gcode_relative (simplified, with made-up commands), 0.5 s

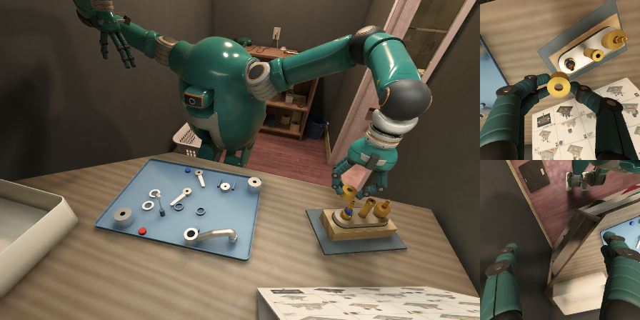R 291 -241 310, 0 1 -100, 0 100 1, 126, tips 0 -75 146, 12 74 147, -12 74 147. L 285 629 174, -1 -1 -100, -9 100 -1, 28, tips 0 22 145, 12 -23 146, -12 -22 146. Base. Camera 753 580 545, -67 -39 -63, -55 83 7

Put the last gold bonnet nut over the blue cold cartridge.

T2 G91 G1 X-14.3 Y19.8 Z-16.3 A0.1 B0.1 C3.9 S13.1
